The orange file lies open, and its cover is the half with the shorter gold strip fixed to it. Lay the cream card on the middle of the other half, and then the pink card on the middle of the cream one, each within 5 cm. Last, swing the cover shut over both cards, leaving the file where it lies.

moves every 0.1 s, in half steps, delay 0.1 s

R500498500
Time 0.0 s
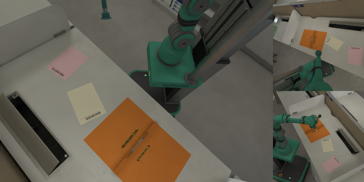C565 R489580343515587454407529523040e571531392

R498504499502498504500
R497514498506496510500
R494526494508492518500
R492536490511488525500
R488544488513486529500
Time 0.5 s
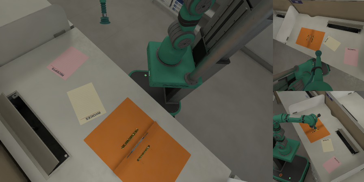C565 R488585342507591460403516519040e576531392

R487546487513486529500
R486550489515484530500
R484552488515482530500
R483554485513482529500
R484558484513480529500
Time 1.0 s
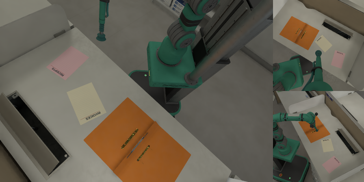C565 R484600338487595472401488503040e583531395

R484562484514478527500
R481564484515476525500
R480568483515474523500
R481574482514472520500
R479578481513470517500
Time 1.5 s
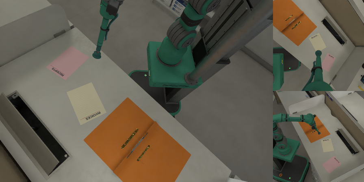C565 R479618333472594480408468477040e583531395

R477580480510468515500
R477582480510468511500
R477584480509466508500
R476586479509464505500
R476586479510464503500
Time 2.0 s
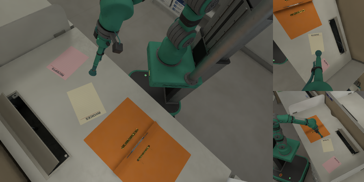C565 R472641327470593480424465446040e570531388

R476584479509466501500
R478584478510466499500
R477582480510466499500
R479582481511466497500
R479580481512466495500
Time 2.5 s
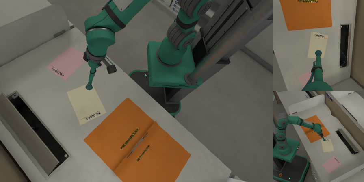C565 R466665320479596482445473421040e550537376

R481580482514466496500
R481572484513468498500
R487562487513474498500
R492546490510482499500
R494530494506486501500
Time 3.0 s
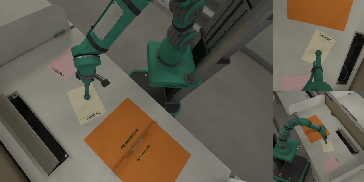C565 R462684316486599490467486407040e535547364

R497516498503492502500
hold
R501498503500500500500
hold
R499498502
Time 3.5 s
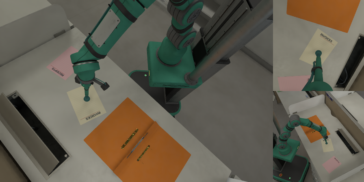C565 R461686316486599491470487405040e533548363

R499514502
R496538502
R495552501
R494548499
R493536496
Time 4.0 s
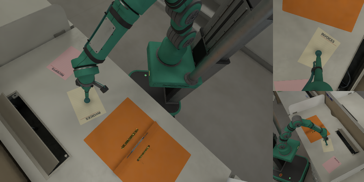C565 R460696316486599491470487405040e528552360

R493526496
R496518500
R499510502
R502506501
hold
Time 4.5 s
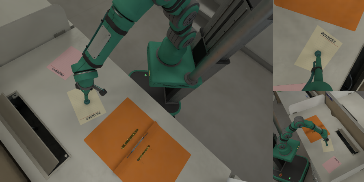C565 R458700315486599491470487405040e525555358

R502502501
R501502503500500500460
hold
hold
hold
hold
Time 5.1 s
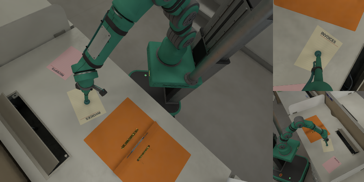C565 R458700315486599491470487405000e525555358

R502500501
hold
hold
R500496500
R504478498499502502500
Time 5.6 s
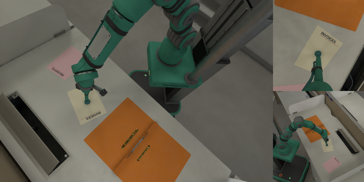C565 R459700315486599491470487405000e525555358

R506456494498504503500
R514444488494514506500
R524444484489526507500
R533446475486530508500
R539450470482532508500
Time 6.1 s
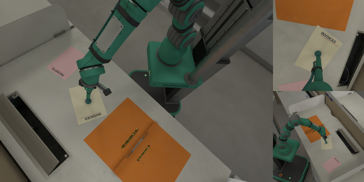C565 R464686311479597487456479413000e537547362

R546456465481532505500
R550464462478532501500
R552472459478532498500
R555480458480532495500
R559486456482532492500
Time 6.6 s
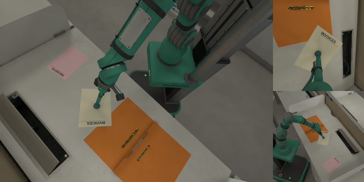C565 R478677301473594477432465435000e550540366

R558490453484532488500
R560496454488532486500
R561500452493532484500
R558504453500532484500
R556510456505534484500
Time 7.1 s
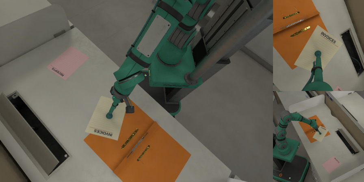C565 R495677288478595477412470462000e556540362

R553514457509532485500
R551518461515532486500
R544524465519530488500
R539530470521528492500
R529532478522526494500
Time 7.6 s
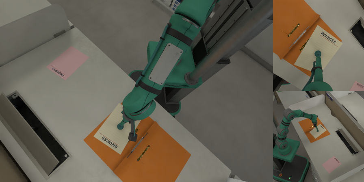C565 R508682278485599497402485487000e555547347

R519530483518522497500
R510524492513514498500
R504516498509508501500
hold
R500502500502502501500
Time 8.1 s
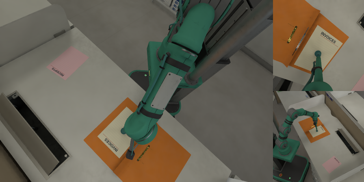C565 R512688276487599509401487498000e553553337

hold
hold
R499518502
R499536502
R499542502
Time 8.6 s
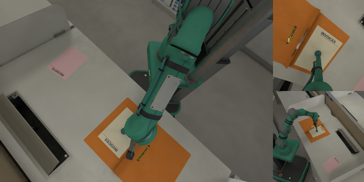C565 R512692276488599510401488498000e552555335

R498532499
R499524502
R499516502500500500530
hold
hold
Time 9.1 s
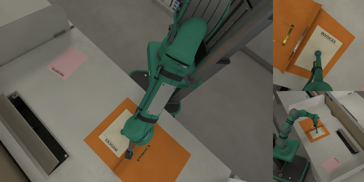C565 R512698276488599510401488498000e551558333

hold
hold
hold
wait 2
R494480510497498501500
R486458520492496502500
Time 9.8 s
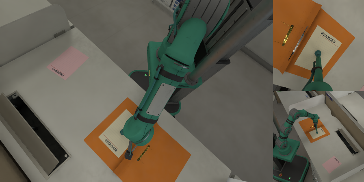C565 R511698276488599510401488498040e551556334

R471444537484494504500
R458442552478490506500
R447446566477488507500
R441454577479490508500
R437462579482490510500
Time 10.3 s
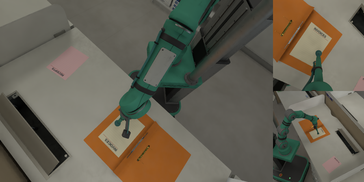C565 R501684289483598491402482493040e554543357

R436470581486490512500
R435476582492490514500
R432478583496490514500
R432482583499492513500
R432486583502492513500
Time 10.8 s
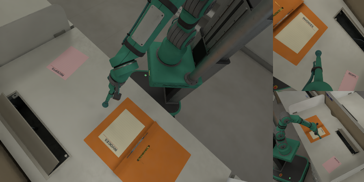C565 R483677311473594479406470486040e555538373

R434490584507492511500
R433492586510492511500
R431492585512492507500
R431496585513494505500
R431500585515494502500
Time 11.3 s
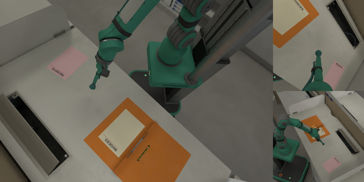C565 R464675333468593482410464476040e551538379

R431500585516494500500
R432502583517494499500
R432504583515492497500
R432508583515492495500
R432512583514492492500
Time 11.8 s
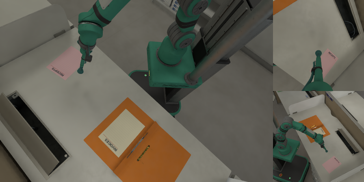C565 R446676356470595492411470465040e538542382

R432516580512492491500
R434520580510492492500
R443524569507492492500
R452526553504494493500
R468526535503496495500
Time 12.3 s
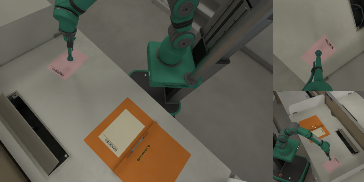C565 R428682376480598498412481456040e520552387

R483522518502496497500
R494512506
hold
hold
R502496501
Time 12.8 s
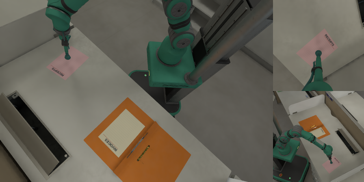C565 R425686379482598498413484454040e516555387

hold
hold
hold
R502496501
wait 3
R502522501
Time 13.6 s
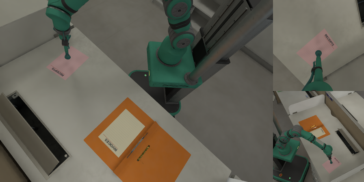C565 R425686379482598498413483454040e517554388

R500546500
R497552501
R494540499
R493532500
R491524499
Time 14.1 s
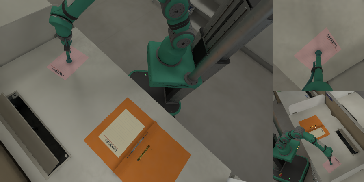C565 R424697379482598498413484454040e511560387

R496516500
R500508500
R502504501
R502502501500500500460
hold
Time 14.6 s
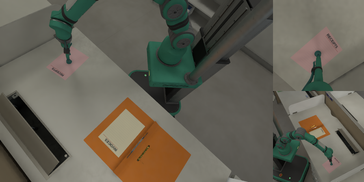C565 R422700379482598498413483454040e509562387

hold
hold
hold
hold
hold
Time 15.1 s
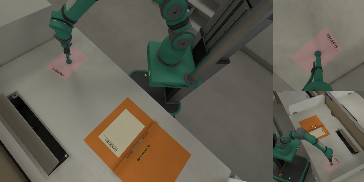C565 R423700379482598498413484454000e509562387

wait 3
R497502501
hold
hold
R504482493
R512460484499500502500
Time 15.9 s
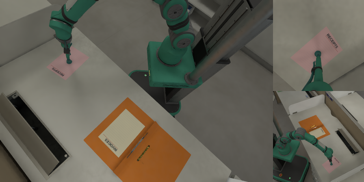C565 R423699379483598498413484454000e510561387

R527442467499502506500
R541440450498504511500
R554444437496504514500
R561452429493502512500
R565462425491502511500
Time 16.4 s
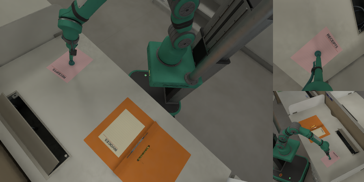C565 R435684364473596496414474457000e527548382

R566470420489502510500
R567476419489502507500
R568482420488502505500e553472489
R568486420486502504500
R567488419486500501500
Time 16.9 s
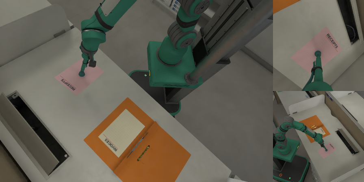C565 R454677343466593488415464462000e544540378

R569492418487500499500
R568492417488500497500
R569496415490502494500
R568500417491502492500
R569500418493502491500
